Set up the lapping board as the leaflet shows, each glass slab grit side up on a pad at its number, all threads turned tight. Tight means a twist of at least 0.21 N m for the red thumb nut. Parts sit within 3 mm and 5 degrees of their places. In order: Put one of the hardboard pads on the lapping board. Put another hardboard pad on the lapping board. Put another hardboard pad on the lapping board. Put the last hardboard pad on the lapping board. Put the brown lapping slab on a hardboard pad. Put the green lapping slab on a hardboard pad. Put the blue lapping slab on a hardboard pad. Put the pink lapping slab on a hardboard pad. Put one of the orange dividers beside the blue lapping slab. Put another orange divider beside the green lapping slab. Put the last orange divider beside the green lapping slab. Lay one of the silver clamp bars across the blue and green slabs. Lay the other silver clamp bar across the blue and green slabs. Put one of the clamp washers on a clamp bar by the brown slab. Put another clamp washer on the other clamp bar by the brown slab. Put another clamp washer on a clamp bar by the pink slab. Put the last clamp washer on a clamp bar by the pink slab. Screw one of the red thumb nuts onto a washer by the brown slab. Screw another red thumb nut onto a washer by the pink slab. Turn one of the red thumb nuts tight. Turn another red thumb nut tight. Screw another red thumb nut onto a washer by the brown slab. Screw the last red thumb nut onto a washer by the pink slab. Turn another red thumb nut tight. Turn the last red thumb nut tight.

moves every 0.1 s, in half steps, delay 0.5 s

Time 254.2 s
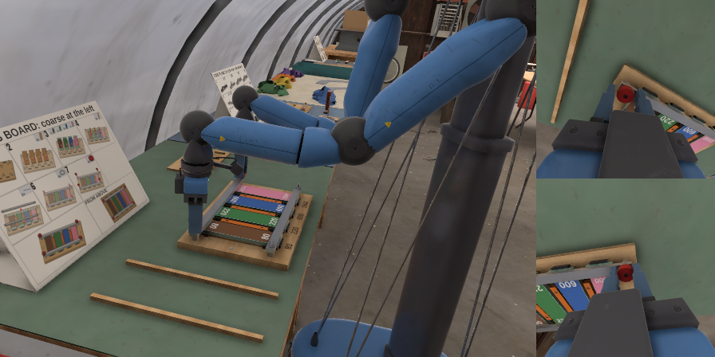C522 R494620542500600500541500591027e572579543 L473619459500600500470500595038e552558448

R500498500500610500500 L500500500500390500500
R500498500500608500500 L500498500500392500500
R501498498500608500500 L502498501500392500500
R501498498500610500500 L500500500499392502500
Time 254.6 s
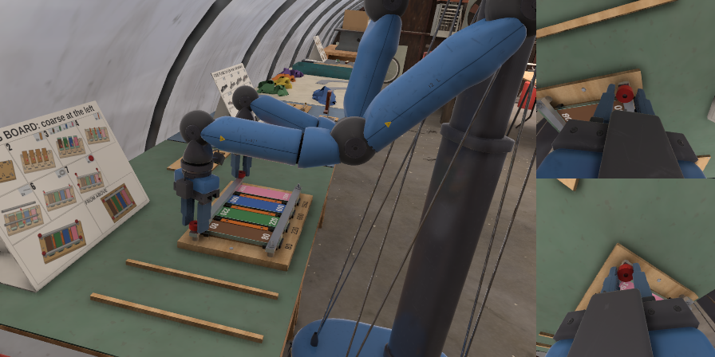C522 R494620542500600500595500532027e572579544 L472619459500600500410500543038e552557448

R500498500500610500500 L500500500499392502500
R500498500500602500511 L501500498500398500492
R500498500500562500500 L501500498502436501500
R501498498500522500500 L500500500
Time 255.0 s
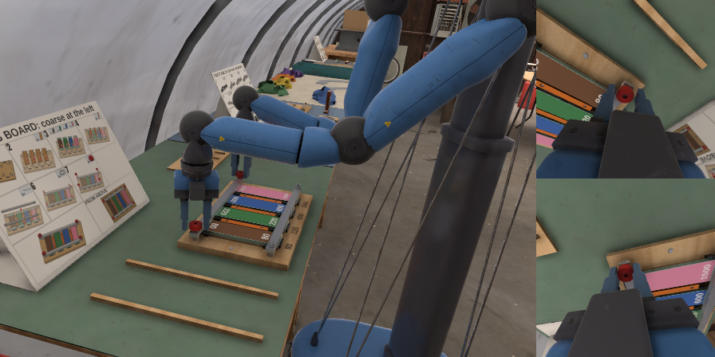C522 R494620542500600500587500451027e572579544 L472619459500600500408500462038e551557448

L502502501500498500492
hold
L500500500500500500492
hold
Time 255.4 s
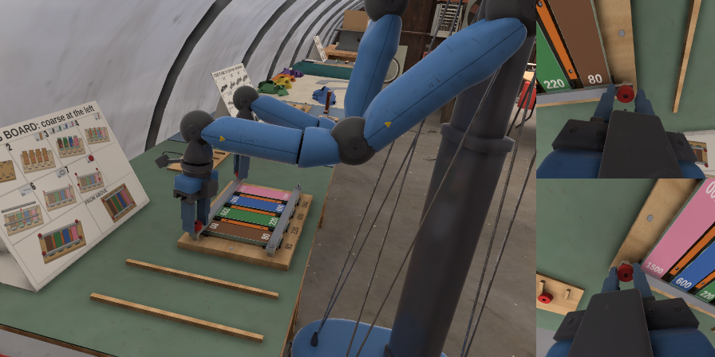C522 R494620542500600500530500404027e572579544 L472619459500600500459500409038e552557448

hold
hold
R500498500500454500500 L500500500500546500500
R500498500500408500500 L500500500500590500500
R500500500500394500500 L500500500500604500500
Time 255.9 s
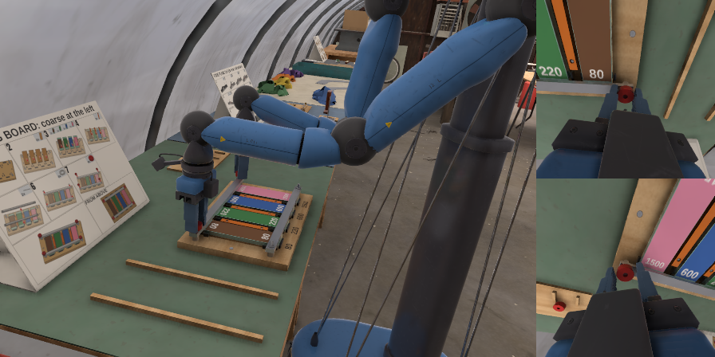C522 R494619542500600500526500403038e572579543 L473620459500600500463500407028e552557448

R500500500500392500500 L500500500500606500500
R500500500500390500500 L500500500500606500500
R500500500500390500500 L500500500500606500500
R502500501500392500500 L500500500500606500500
R502498501500392500500 L500500500500606500500
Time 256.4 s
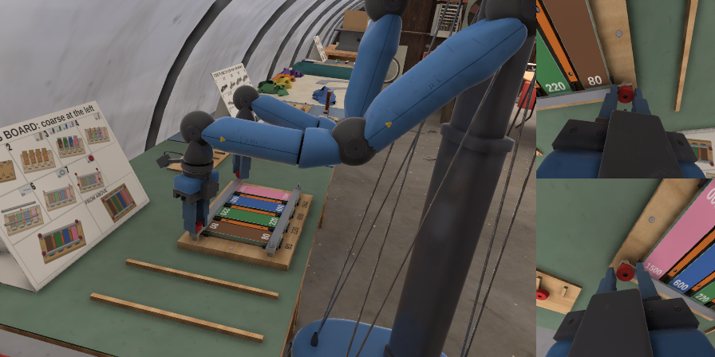C522 R494619542500600500565500424038e572579543 L472620459500600500427500431028e552557448

R500498500500390500500 L500500500500606500500
R500500500500390500500 L500500500500606500500
R500500500500392500500 L500500500500606500500
R500500500500392500500 L500500500500604500500
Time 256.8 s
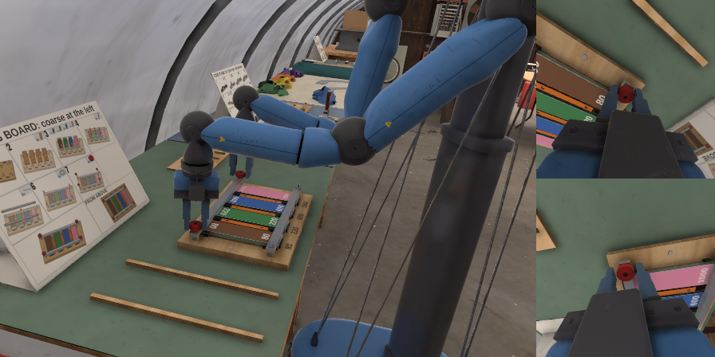C522 R494620542500600500600500496038e572579544 L472620459500600500400500505028e552557448

R500500500500392500500 L500500500500604500500
R500500500500392500500 L500500500500606500500
R500498500500390500500 L500500500500606500500
R500498500500390500500 L500500500500606500500
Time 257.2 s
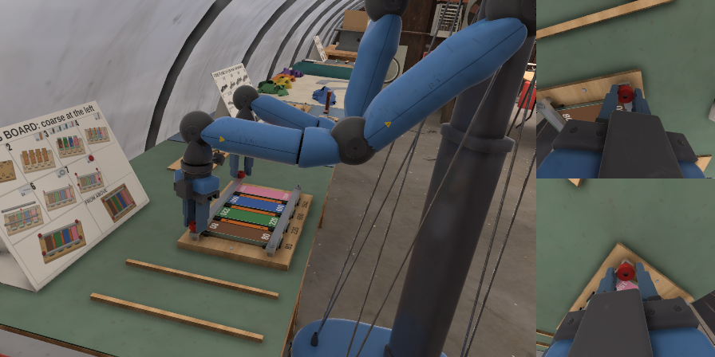C522 R494619542500600500570500571038e572579544 L472620459500600500434500575028e551557448

R500500500500392500500 L500500500500606500500
R500500500500392500500 L500500500500606500500
R500500500500390500500 L500500500500602500500
R500500500500390500500 L500500500500596500500
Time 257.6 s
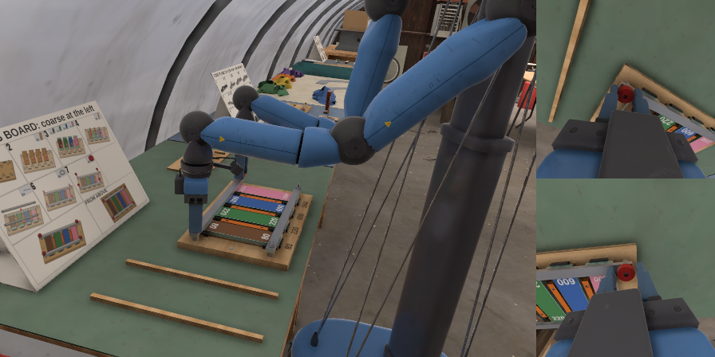C522 R494619542500600500495500600038e572579544 L472620459500600500508500600028e551557448

R500500500500392500500 L500500500500590500500
R500498500499392502500 L500500500500584500500
R500498500499392502500 L500500500500576500500
R500500500502392501500 L500500500500568500500
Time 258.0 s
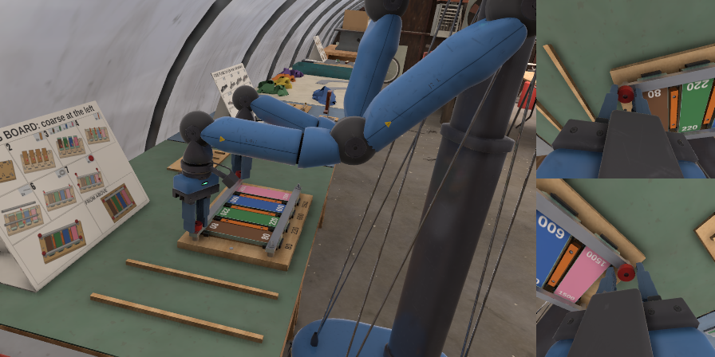C522 R494619542500600500423501564038e571579544 L472620459500600500577500564028e551557448

R500500500502390501500 L500498500500564500500
R500500500500390500500 L500498500500564500500
R500500500500392500500 L500500500500560500500
R502500501500400500492 L500500500500554500515
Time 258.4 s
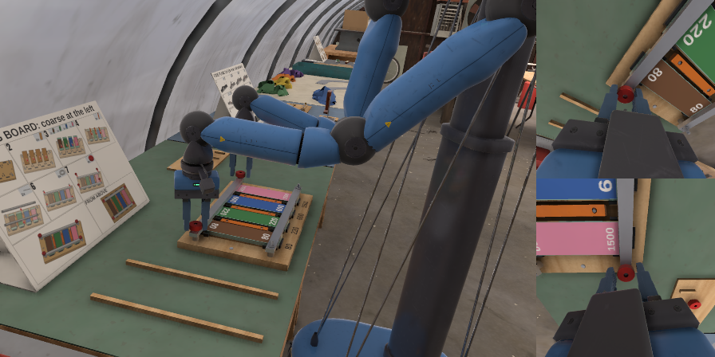C522 R494619542500600499401500487038e572579544 L472620459500600500600500505030e552557448

R502500501500438500500 L500500500500534500500
R500500500500478500500
hold
R500500500500500500492
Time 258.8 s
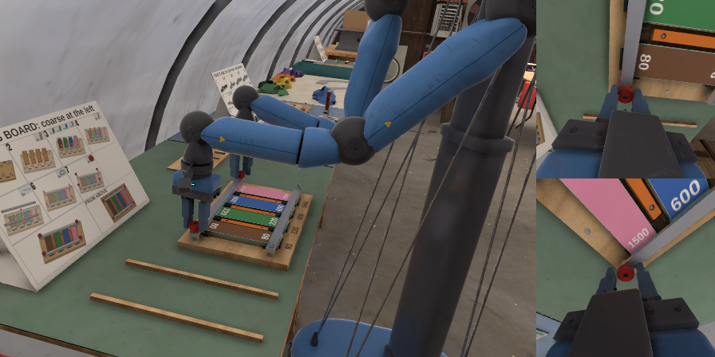C522 R494619542500600500443500418038e572579543 L473620459500600500591500458027e552557448

R500500500500500500492
hold
R500500500500500500492
hold
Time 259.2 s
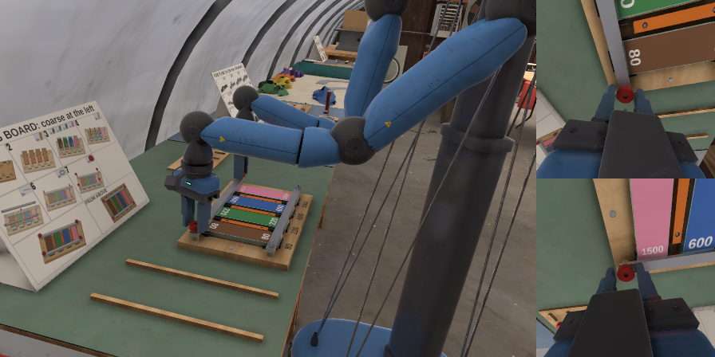C522 R494620542500600500478500402030e572579543 L472620459500600500581500441043e551557448

hold
R500500500500544500500
R500500500500588500500
R500500500500600500500
R500500500500602500500
R500500500500604500500
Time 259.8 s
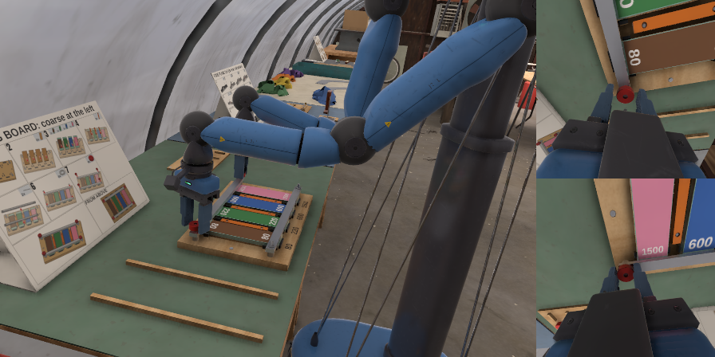C522 R494620542500600500478500402029e572579544 L472620459500600500580500441043e551557448

R500500500500604500500
R500500500500602500500
R500500500500602500500
R500500500500602500500
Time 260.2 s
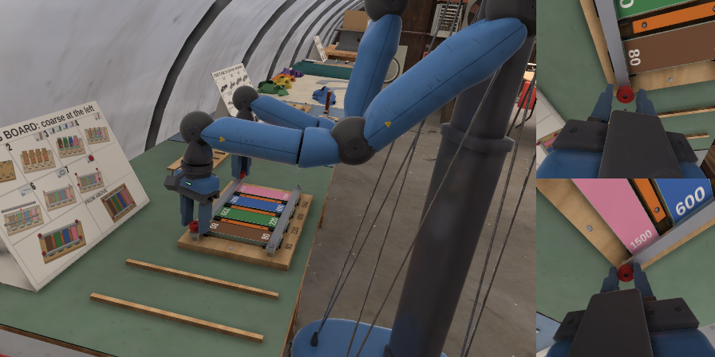C522 R494620542500600500420500441029e572579544 L472620459500600500580500441043e552557448

R500500500500604500500
R500500500500602500500
R500500500500602500500
R500500500500602500500
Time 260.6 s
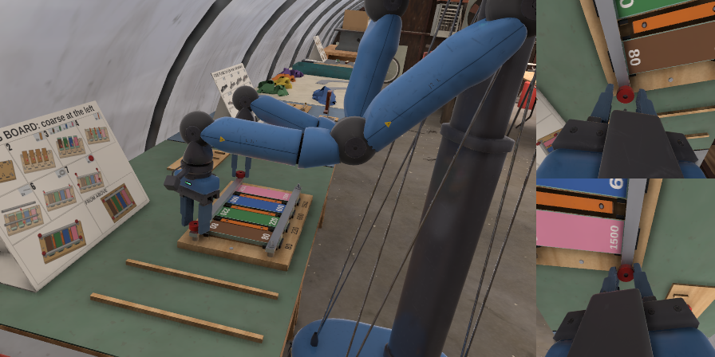C522 R494620542500600500401500514029e572579543 L472620459500600500580500441043e551557448

R500500500500604500500
R500500500500604500500
R501500498500602500500
R501500498500602500500
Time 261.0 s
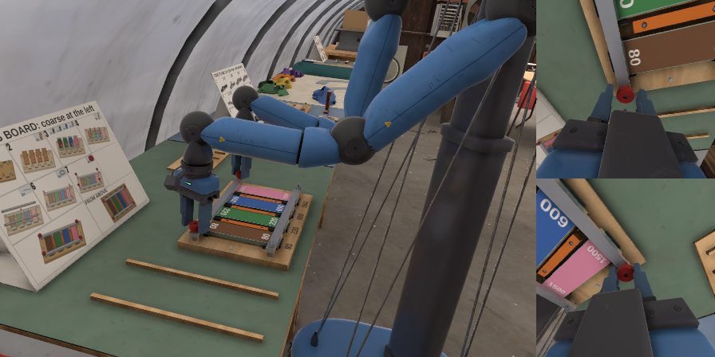C522 R494620542500600500440500580029e572579544 L472620459500600500580500441043e551557448

R501500498500602500500
R501500498500600500500
R501498498500596500500
R501498498500588500500
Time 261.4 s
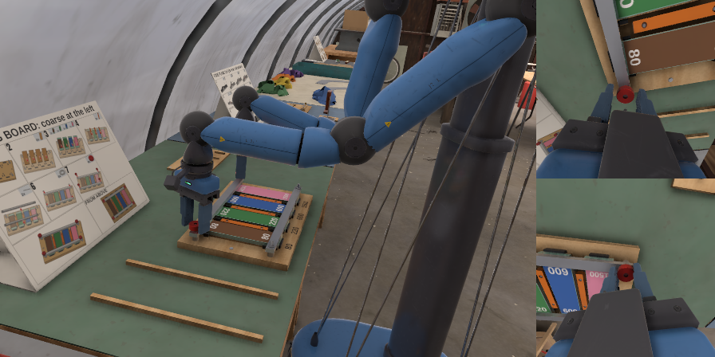C522 R494620542500600500514500599029e572579544 L472620459500600500580500441043e551557448

R500498500500582500500
R500500500500574500500
R500500500500566500500
R500500500500564500500
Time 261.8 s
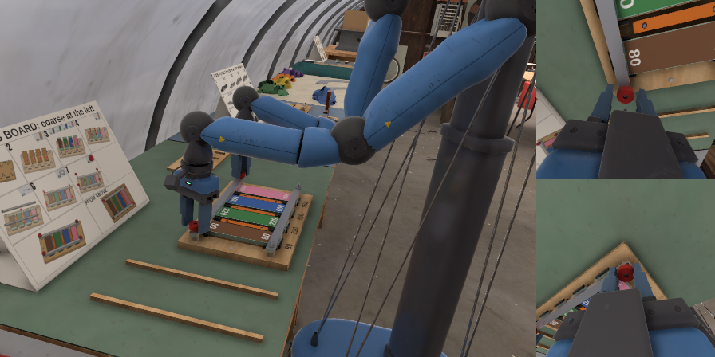C522 R494620542500600500578500563029e572579544 L472620459500600500580500441043e551557448

R500500500500564500492
R502500501500562500500
R502500501500556500515
R502500501500536500500
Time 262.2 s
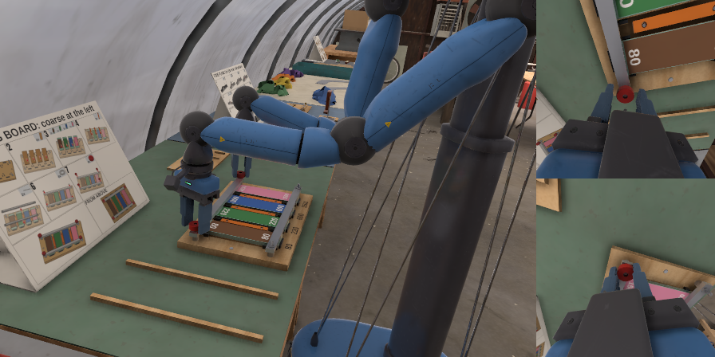C522 R494620542500600500599500512027e572579543 L472620459500600500580500441043e552557448

hold
hold
R500498500
hold
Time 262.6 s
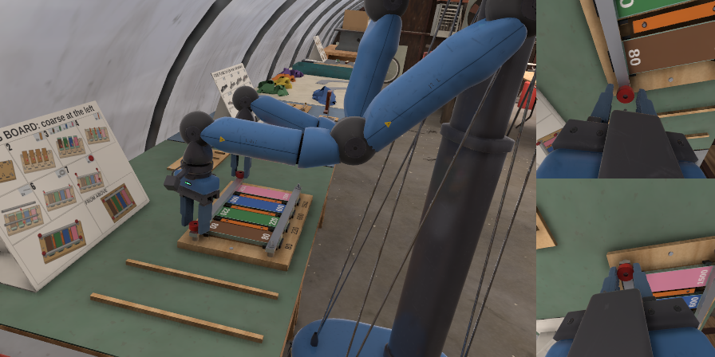C522 R494620542500600500595500469028e572579543 L472620459500600500580500441043e552557448

hold
hold
R500488500501500503500 L500486500
R496474503500498504504 L504472497
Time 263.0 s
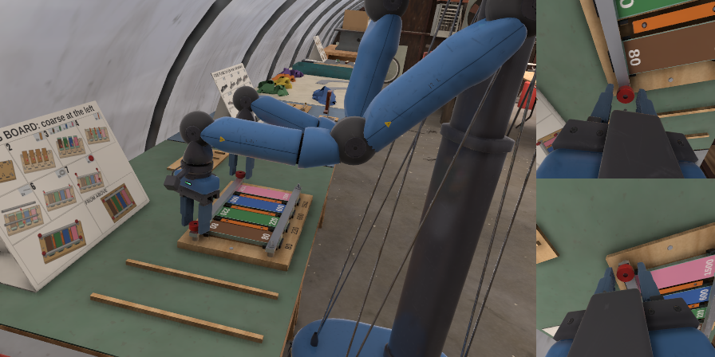C522 R494620542500600500593500463042e572579544 L472620459500600500580500441043e551557448

R490468513500484504500 L518460480500492500500
R482468524501466503500 L533458457500480500500
R474480534502450501500 L552474431500468500500
R469492540503440499500 L566492411500458500500
R467498543502438497500 L573502401500454500500
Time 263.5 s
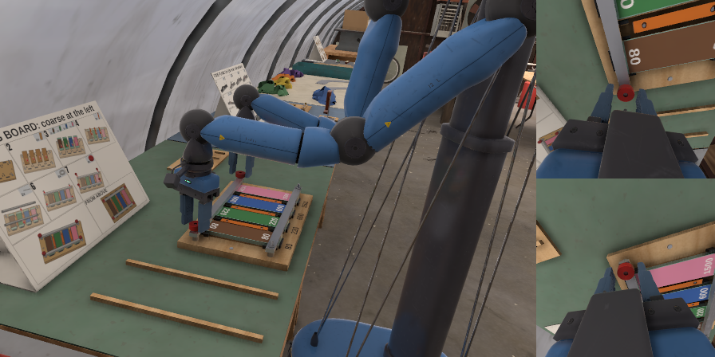C522 R494617542498600500593502464042e572579544 L473617459500600500580500441043e552558448

R467500543502438497500 L576502400500452500500
R467500543501438498500 L576502400500452500500
R466498545501436498500 L575502402500454500500
R466498545501436498500 L575500402501454498500
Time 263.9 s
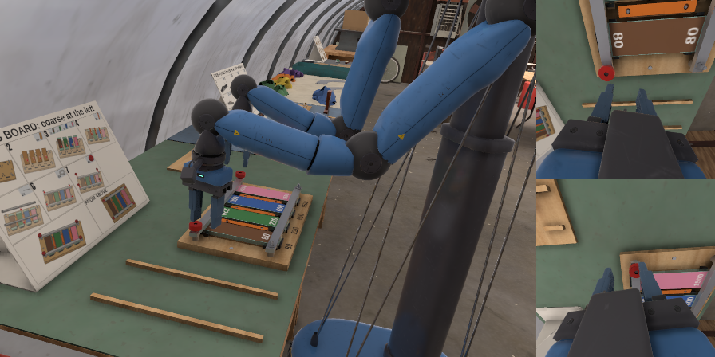C522 R488613549497600500600503498046e566579545 L483611445499600500592501460043e562566442

R467500543500436500500 L576500400499454497500
R467500543502438501500 L574502399498454499500
R466498545502438501500 L573502401498454499500
R467498543500436500500 L566500413500458500500
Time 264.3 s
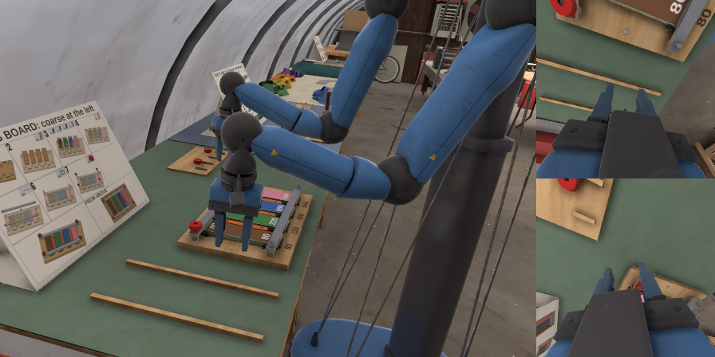C522 R481613559500600500590501544046e557576547 L499611423498600500600502494043e577573435

R465500542500436500500 L557500426500464500500
R464500544502436501500 L539502446498474499500
R466500545502436501500 L525502468498484499500
R466502545500438500500 L510500485
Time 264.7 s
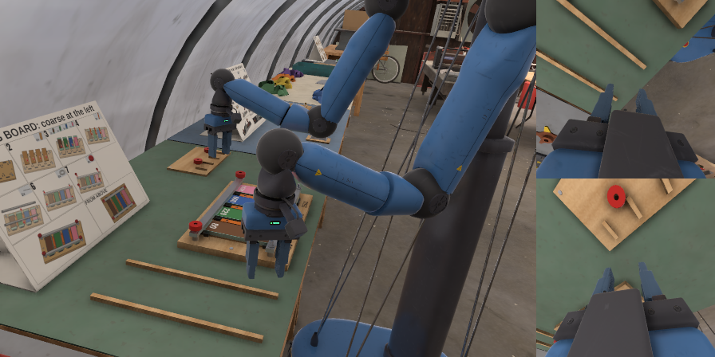C522 R473613569500600500559500581046e549574551 L515611402498600500596502529043e587576430

R467506543500440500500
R471520536500446500500 L500500500
R477534529502456501500
R488536518502474501500
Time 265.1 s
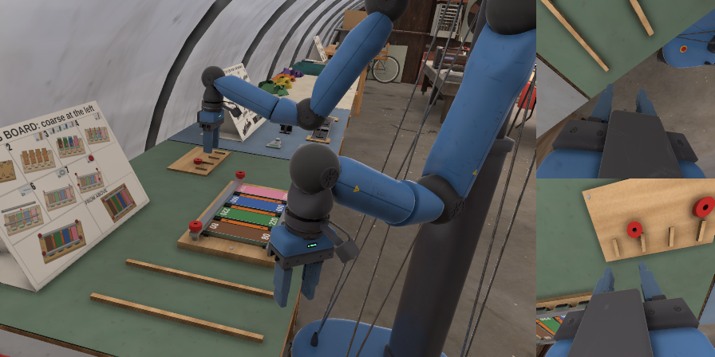C522 R466613579500600500514500599046e541569556 L524611390498600499588502548043e591577429

R497530505
R500516500
hold
hold
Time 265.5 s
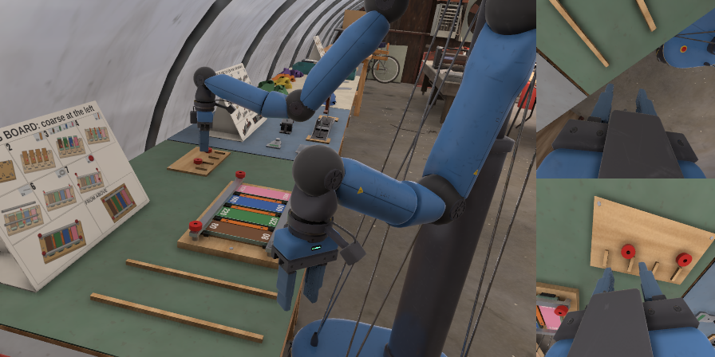C522 R459617587501600500474500597046e534565560 L525611389498600499588502548043e591577428

hold
hold
R490502497
R482506495
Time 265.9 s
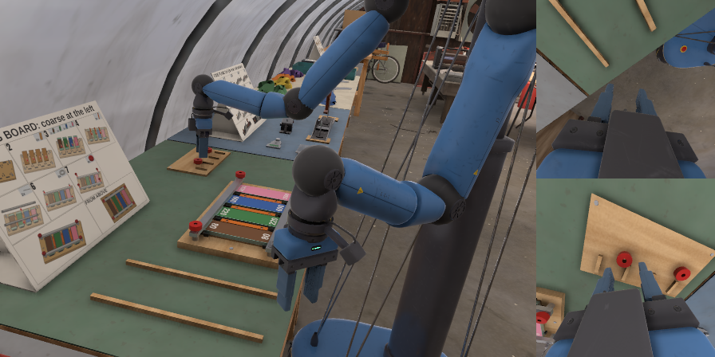C522 R459622587500600500470500595046e534565561 L525611389499600499588502548043e591577428

R484522496
R492536498
R497530498
R498516499
R500506500
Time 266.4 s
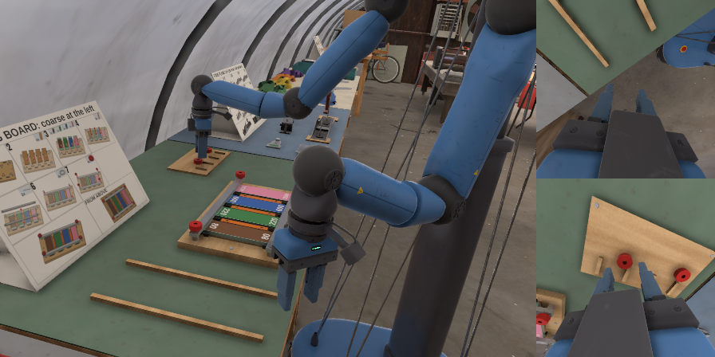C522 R457622587500600500470500596046e532564561 L525611389499600499588502548043e591577428

hold
hold
R500500500499500502492
hold
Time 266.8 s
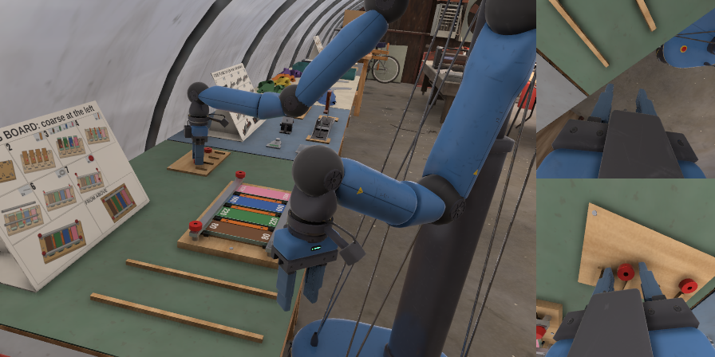C522 R455628586501600500470500596046e530563561 L525611389499600499588502548043e591577428

hold
hold
R500500500500500500492
hold
R500500500500500500492
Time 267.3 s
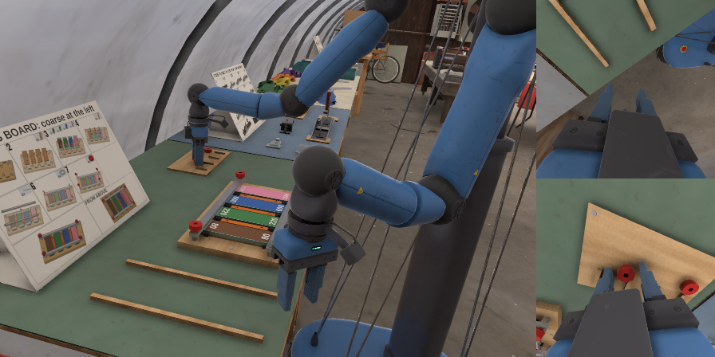C522 R455629586500600500470500596046e531563561 L525611389499600499588502548043e591577428

hold
hold
hold
R502498501500500500492
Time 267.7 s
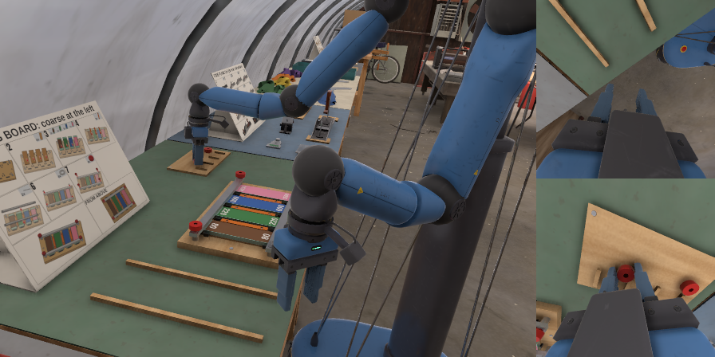C522 R455629586500600500470500596031e531563561 L525611389499600499588502548043e591577428

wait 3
R501486498
R501470498500498500500
R502444492500496500500
R510424478500492500500
R523426446500480500500
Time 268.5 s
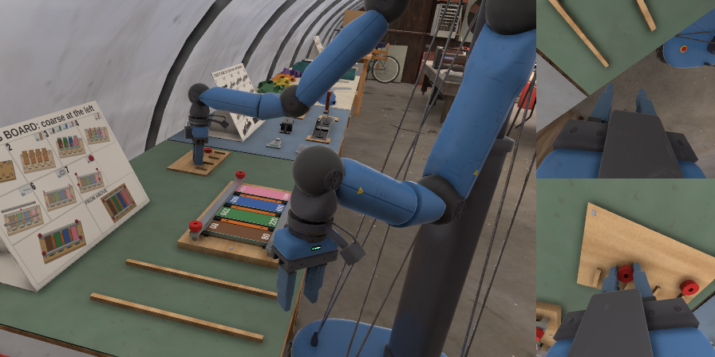C522 R455629587500600500470500596028e531563561 L525611389499600499588502548043e591577428

R537440417500468500500
R546466397500460500500
R550488386500454500500
R552500382500454500500
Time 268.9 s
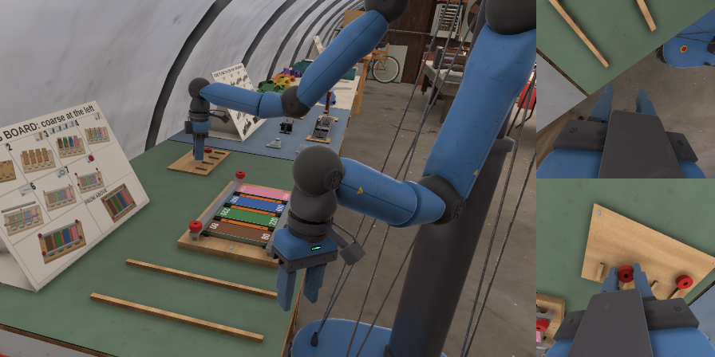C522 R456620585499600500468500595028e533564560 L525611389499600499588502548043e591577428

R551502384500454500500
R551502384499454502500
R551500384499454502500
R551500384499452502500
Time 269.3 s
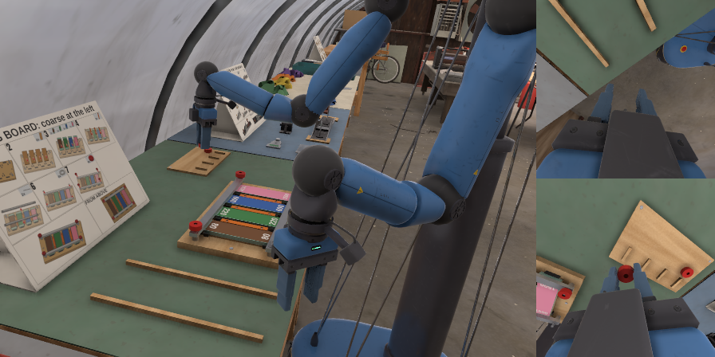C522 R464609567498600500446499584028e542571550 L525611389499600499588502548043e591577428

R551502384499452502500
R552502382498454503500
R550502381498454503500
R549500383499454502500
